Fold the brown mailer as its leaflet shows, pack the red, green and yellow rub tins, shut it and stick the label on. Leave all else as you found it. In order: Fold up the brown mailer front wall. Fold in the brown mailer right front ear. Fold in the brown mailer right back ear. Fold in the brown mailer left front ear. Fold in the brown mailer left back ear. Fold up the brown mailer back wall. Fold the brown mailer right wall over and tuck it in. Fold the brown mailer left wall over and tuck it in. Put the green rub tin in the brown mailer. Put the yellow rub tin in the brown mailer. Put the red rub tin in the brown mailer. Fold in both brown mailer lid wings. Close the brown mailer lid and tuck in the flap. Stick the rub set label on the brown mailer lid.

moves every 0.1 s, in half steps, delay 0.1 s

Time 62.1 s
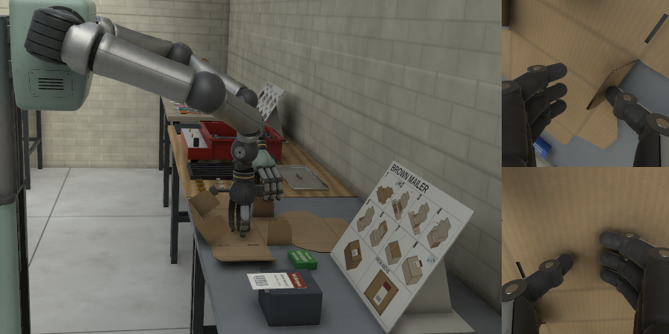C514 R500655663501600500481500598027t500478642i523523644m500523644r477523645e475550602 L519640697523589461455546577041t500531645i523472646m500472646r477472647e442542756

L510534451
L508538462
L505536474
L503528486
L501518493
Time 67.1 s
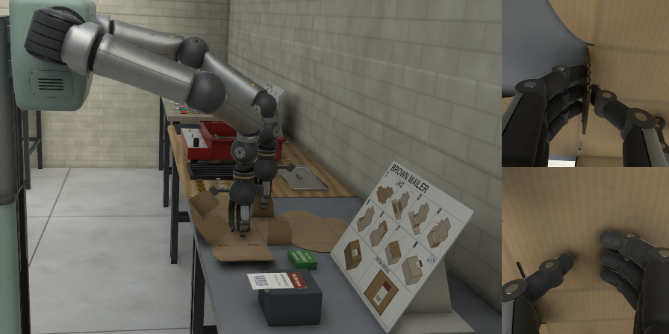C514 R500655662501600500481500598027t500479642i523523644m500523644r477523645e475550602 L517647704500600500519500402000t500508645i523493647m500493646r477493646e456536726

Lt500472482i500518491m500515493
R495536487 L499500498501502493500
R499538487 L495500498504502483500r500514493
R502540488 L488498496505500470500e481490570
L481494495508500456500e469498588
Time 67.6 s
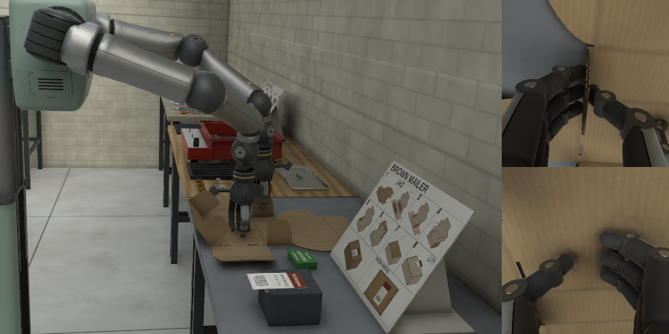C514 R500655662500600500481500598027t500479642i523523644m500523644r477523644e475550602 L516646704510600502518501402000t500508645i523493647m500493646r477493646e456535731

L475494493511500446500e463506584
R504540488 L473496492510500440500e468506565
L470498489510502440500e474516543
R506540487 L467502487511502442500
R506540489 L466504490509500453500t500473483i500519490e481536518
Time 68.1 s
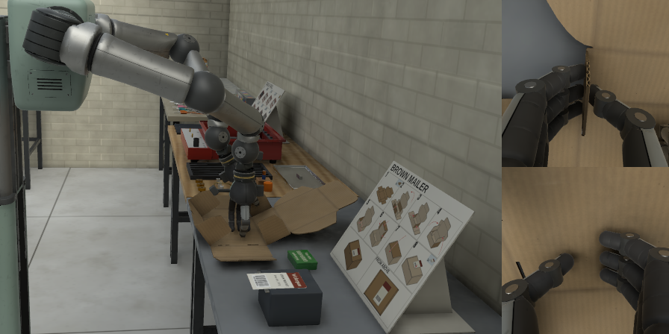C514 R500655663500600500481500598027t500478642i523523644m500523644r477523644e474551603 L509644702562577511518500402000t500508645i523493647m500493646r477493645e447537751

R508540488 L468508491504498477500e483532517
R511540489 L470512490500500500500e486522514
L470516489497502519500e489514511
R513540488 L468520489495502530500
L470524490494502533500
